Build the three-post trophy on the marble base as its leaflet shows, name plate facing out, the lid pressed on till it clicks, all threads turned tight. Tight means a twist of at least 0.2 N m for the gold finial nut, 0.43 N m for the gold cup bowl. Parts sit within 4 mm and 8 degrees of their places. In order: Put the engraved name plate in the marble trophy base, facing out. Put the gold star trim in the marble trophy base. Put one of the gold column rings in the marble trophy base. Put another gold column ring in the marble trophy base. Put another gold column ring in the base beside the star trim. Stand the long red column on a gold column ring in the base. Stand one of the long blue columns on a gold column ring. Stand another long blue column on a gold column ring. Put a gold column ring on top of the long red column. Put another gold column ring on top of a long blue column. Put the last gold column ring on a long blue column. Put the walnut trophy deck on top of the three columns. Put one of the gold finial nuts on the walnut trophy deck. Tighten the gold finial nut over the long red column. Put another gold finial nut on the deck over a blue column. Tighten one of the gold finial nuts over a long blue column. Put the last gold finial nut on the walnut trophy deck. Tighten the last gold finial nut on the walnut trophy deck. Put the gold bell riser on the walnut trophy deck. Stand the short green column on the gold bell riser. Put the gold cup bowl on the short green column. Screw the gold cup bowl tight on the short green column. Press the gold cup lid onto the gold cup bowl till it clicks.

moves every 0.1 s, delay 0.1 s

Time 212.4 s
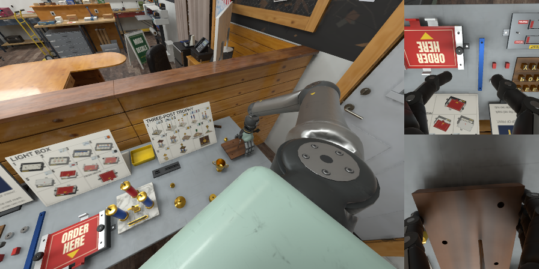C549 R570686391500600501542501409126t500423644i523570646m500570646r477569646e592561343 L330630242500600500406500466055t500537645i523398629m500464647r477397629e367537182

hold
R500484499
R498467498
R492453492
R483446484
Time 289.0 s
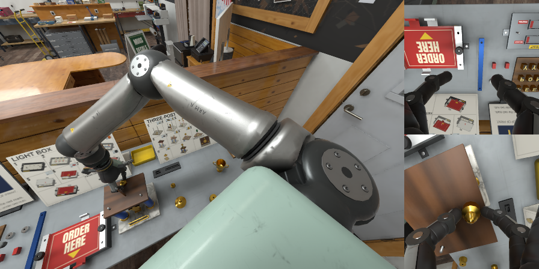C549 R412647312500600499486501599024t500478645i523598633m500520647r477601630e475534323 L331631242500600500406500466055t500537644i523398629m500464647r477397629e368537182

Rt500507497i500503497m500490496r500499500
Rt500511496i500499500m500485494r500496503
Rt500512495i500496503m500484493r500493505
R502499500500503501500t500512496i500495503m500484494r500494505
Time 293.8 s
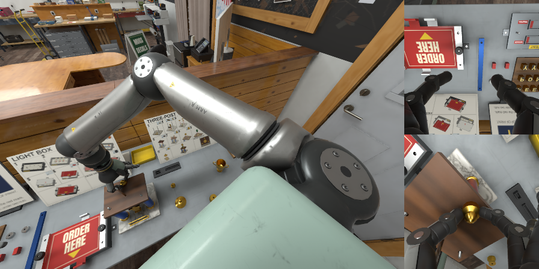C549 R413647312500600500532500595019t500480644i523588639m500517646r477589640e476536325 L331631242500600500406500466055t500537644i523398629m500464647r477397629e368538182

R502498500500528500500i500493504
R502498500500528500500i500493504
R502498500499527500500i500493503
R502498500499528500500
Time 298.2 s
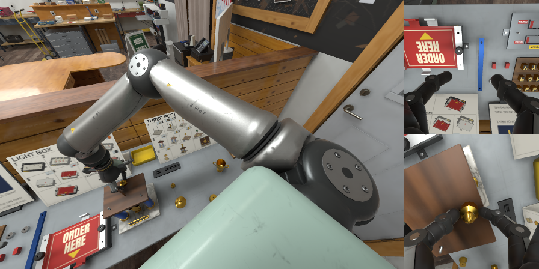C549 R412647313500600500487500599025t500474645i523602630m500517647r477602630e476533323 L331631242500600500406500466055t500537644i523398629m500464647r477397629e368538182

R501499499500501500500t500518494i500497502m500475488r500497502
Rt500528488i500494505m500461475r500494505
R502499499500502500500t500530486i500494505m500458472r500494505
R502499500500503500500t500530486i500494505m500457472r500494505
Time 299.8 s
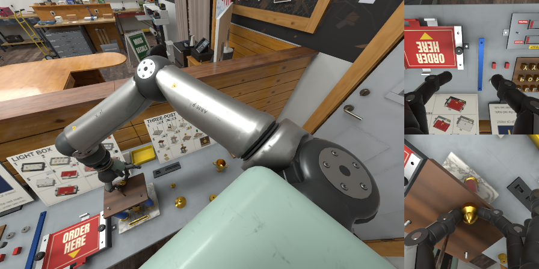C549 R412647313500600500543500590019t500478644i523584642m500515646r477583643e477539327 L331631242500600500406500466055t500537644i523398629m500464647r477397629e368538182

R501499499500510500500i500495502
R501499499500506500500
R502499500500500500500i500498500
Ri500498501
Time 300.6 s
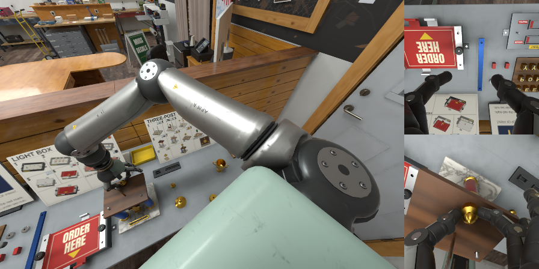C549 R412647313500600500553500585019t500478644i523578645m500515646r477578645e477539327 L331631242500600500406500466055t500537644i523398629m500464647r477397629e368538182

Rt500511496m500483493
R502499500500499500500t500499500m500500501
R502499500500498501500m500501500
R501499499500496501500
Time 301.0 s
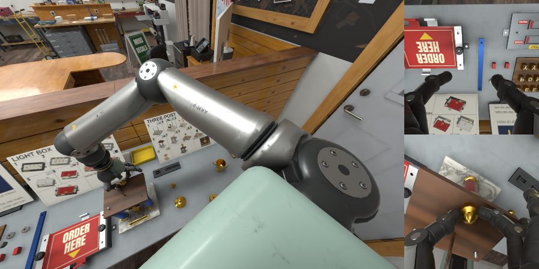C549 R412647313500600500551500586022t500476644i523577645m500516647r477578645e477539326 L331631242500600500406500466055t500537644i523398629m500464647r477397629e368538182

R501500500500492500500t500500499m500500499
R501499499500479500500t500499500m500501500
R501499499500466500500t500498500m500501500
R501499499500461500500
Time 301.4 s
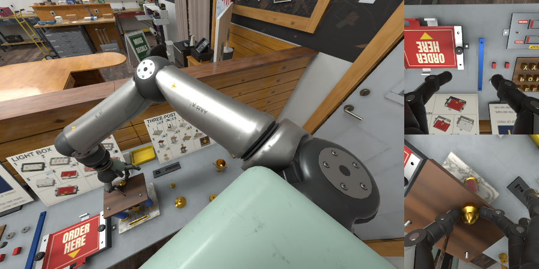C549 R412647312500600500522500598026t500475644i523577645m500518646r477578645e476536325 L331631242500600500406500466055t500537644i523398629m500464647r477397629e368538182

R502499498500462500500t500499500m500500499
R502499499499476501500t500501500
R502499500499492501500m500499499
Rt500502500
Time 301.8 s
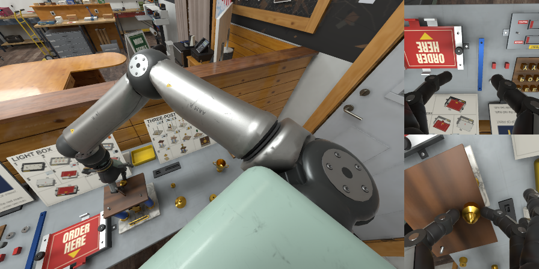C549 R412647312500600500486500599027t500474644i523577645m500519646r477578645e475533323 L331631242500600500406500466055t500537644i523398629m500464647r477397629e368538182

Rt500503500m500498500
Rt500499501i500525484m500501501r500525484
Rt500502501m500502501
R502499499500501500500t500503501
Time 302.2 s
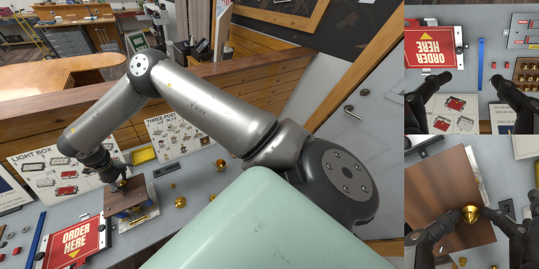C549 R412647312500600500486500599027t500475644i523595636m500520647r477596635e475533323 L331631242500600500406500466055t500537645i523398629m500464647r477397629e368538182

hold
R502499500500501500500t500505500
R502499500500502500500t500501500m500499500
Rt500511496i500499501m500482493r500499501
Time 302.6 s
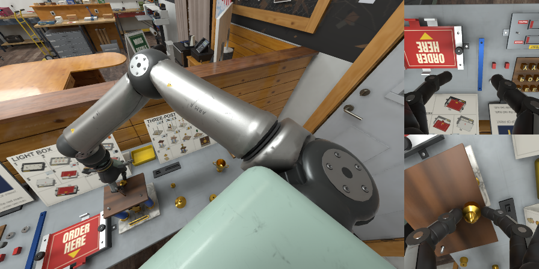C549 R412647312500600499488501599025t500479645i523602630m500521647r477602629e475534323 L331631242500600500406500466055t500537644i523398629m500464647r477397629e368538182

R501499501501501500500t500522490i500496503m500465483r500496504
R501499500501501500500t500531484i500493506m500456472r500493506
R502499500500501500500m500459474r500493506
R502498500500501500500t500531484i500494505m500458474r500493505
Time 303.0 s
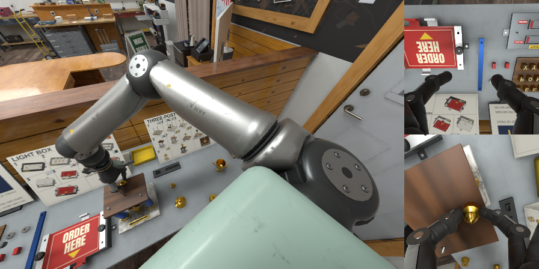C549 R412647312500600500489500599019t500480644i523597634m500517646r477597634e475534323 L331631242500600500406500466055t500537644i523398629m500464647r477397629e368538182

R502498500500502500500i500493505m500458473r500493505
R502498500500505501500i500494504
R502498500500514501500i500496503r500493504
R502498500500523500500i500496503
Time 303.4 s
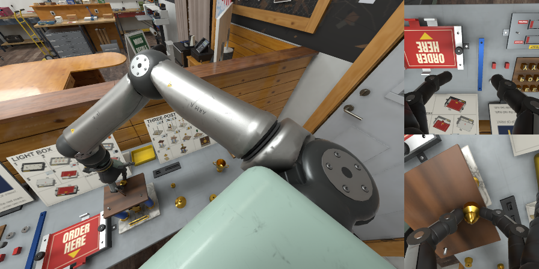C549 R412647312499600500496500600019t500480644i523590639m500517646r477591639e476534323 L331631242500600500406500466055t500537644i523398629m500464647r477397629e368538182

R501498500500527500500i500496502r500495503
R502499500500527500500t500530484i500499501r500494503
R502499500499521500500
R502499500500497500500i500498501
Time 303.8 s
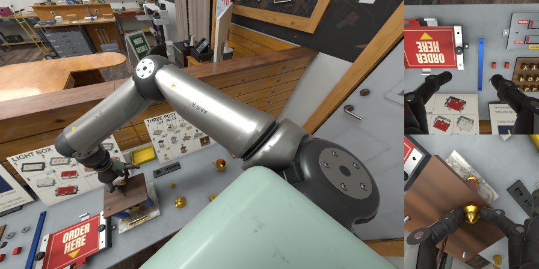C549 R413647312500600500535500594020t500480644i523588641m500517646r477582643e477538326 L331631242500600500406500466055t500537645i523398629m500464647r477397629e368538182

Ri500499501r500496502
hold
Ri500499500r500497501
Ri500501499
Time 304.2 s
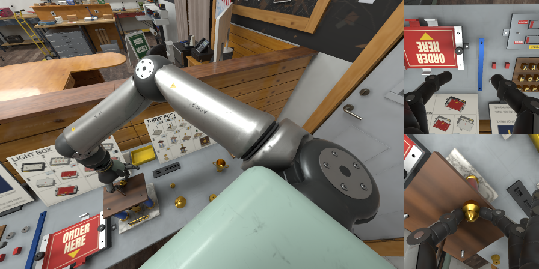C549 R412647312500600500527500596019t500481644i523587641m500517646r477579645e476537325 L331631242500600500406500466055t500537644i523398629m500464647r477397629e368538182

R501499500500500500500
Ri500498501
hold
hold
Rt500527487i500497501m500461477
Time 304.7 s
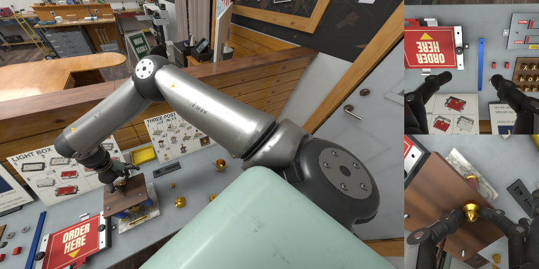C549 R413647312500600501528499596019t500481644i523585642m500517646r477578645e476537325 L331631242500600500406500466055t500537645i523398629m500464647r477397629e368538182

Rt500513495i500499500m500481492
Rt500499500i500502499m500499500
Rm500501500
hold
Rt500500499
R502500500t500499500m500501500
Rt500495500i500503498m500505500r500505498
Rt500489500i500510494m500511500r500514492
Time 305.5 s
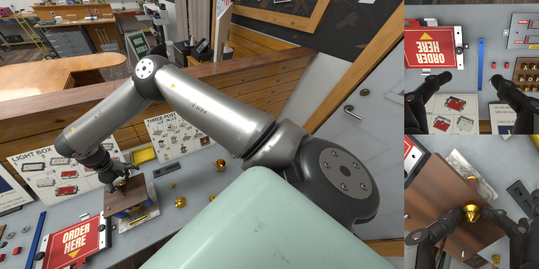C549 R413647312500600501527499596025t500478644i523585642m500520646r477578645e476537325 L331631242500600500406500466055t500537645i523398629m500464647r477397629e368538182

Rt500485500i500512492m500513500r500517491
Rt500490500i500511492r500516490
Ri500508494m500505500r500512491
Rr500505495
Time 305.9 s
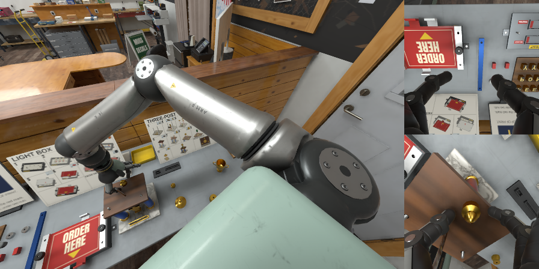C549 R413647312500600500527500596050t500466644i523598634m500533646r477596635e476537325 L331631242500600500406500466055t500537644i523398629m500464647r477397629e368538182

Ri500504496r500504497
Rr500507494
hold
Rr500504496
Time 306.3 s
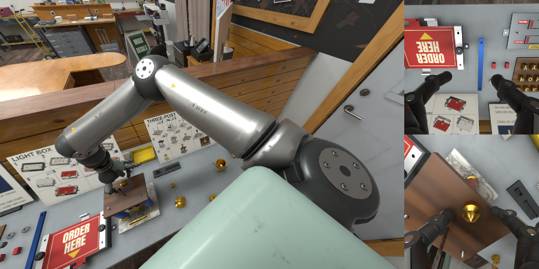C549 R413647312500600500527500596051t500465644i523601630m500533646r477598633e476537325 L331631242500600500406500466055t500537644i523398629m500464647r477397629e368538182

R501490500500499501500
R500477500
R501474501
R503478502500501500500
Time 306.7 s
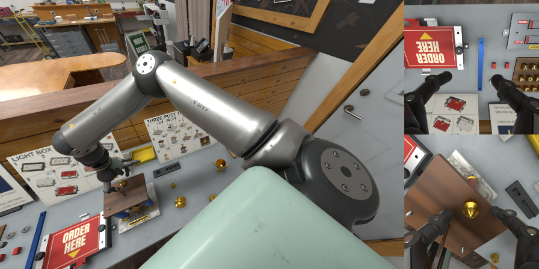C549 R412643312499600500526500597051t500465644i523602629m500533646r477602629e477534325 L331631242500600500406500466055t500537644i523398629m500464647r477397629e368538182

R509482509500505500500
R517483519500510500500
R528489525500515500500
R539497525499519500500
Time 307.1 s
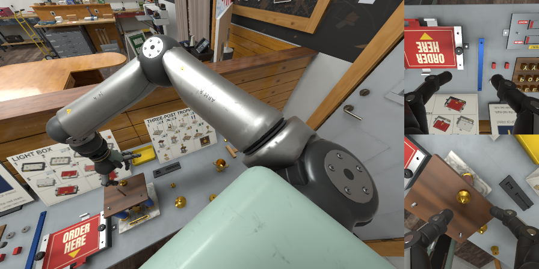C549 R416634317499600501534499594051t500465644i523602629m500533646r477602629e482528330 L331631242500600500406501466055t500537644i523398629m500464647r477397629e368538182

R548507521499523500500
R553518515500527499500
R552530509500529499500
R547537504500529500500
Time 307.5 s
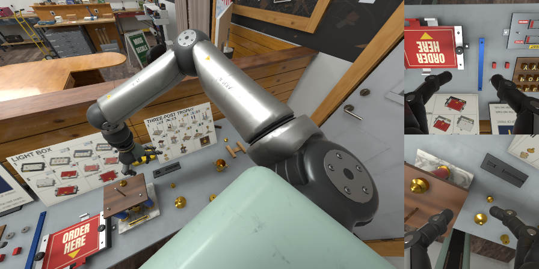C549 R438639325499600500568500573051t500465644i523602629m500533646r477602629e501533346 L331631242500600500406500466055t500537645i523398629m500464647r477397629e367538181

R542546501500529500500
R536551499500528500500e516536513
R527553498500525500500e508538507
R520555497500522500500e502541503 Le499501504
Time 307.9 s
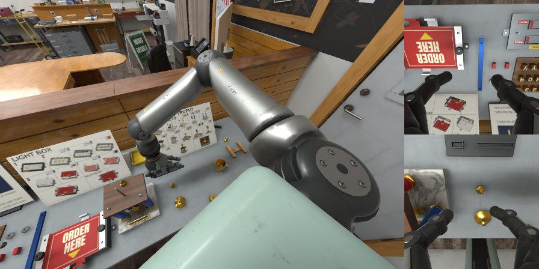C549 R454660326499600500593501538051t500465644i523602629m500533646r477602629e509548352 L331631242500600500406500466055t500537644i523398629m500464647r477397629e368538181

R512547498500515500500e498534499
R507535499500507500500e496525497
R503520499e498516498
Re499506499
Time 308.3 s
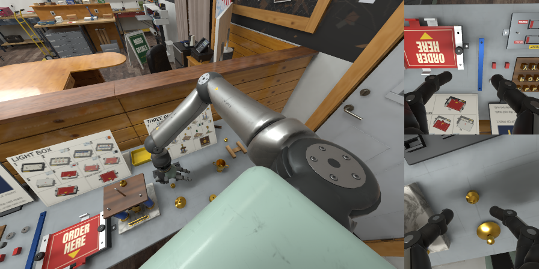C549 R459679325500600500598500520051t500465644i523602629m500533646r477602629e509560351 L331631242500600500406500466055t500537645i523398629m500464647r477397629e368538181

hold
hold
R502511500500501500500e501513499
R502523500t500504500m500496500e504527498
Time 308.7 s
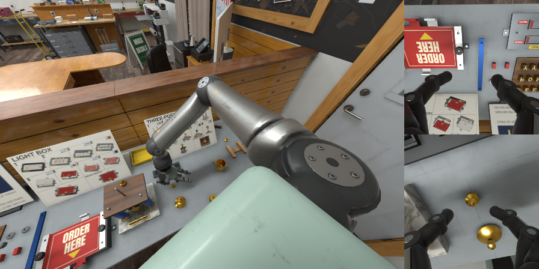C549 R458680325500600500598500520051t500465644i523602629m500533646r477602629e509562351 L331631242500600500406500466055t500537644i523398629m500464647r477397629e367538181

R503526499
R502523499m500495500
R501514499t500504500m500495500
Rt500504500m500495500
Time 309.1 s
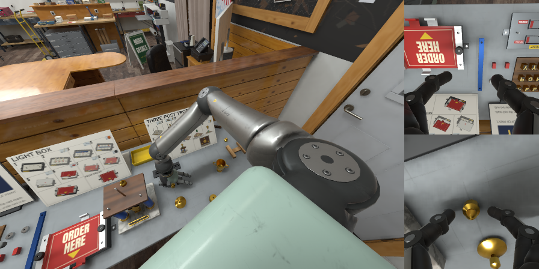C549 R459691325500600500598500519044t500468644i523602629m500529646r477602629e509571349 L331631242500600500406500466055t500537644i523398629m500464647r477397629e368538181

Rt500504500m500495500
Rt500504500m500496500
Rt500504500m500496500
Rt500504500m500496500
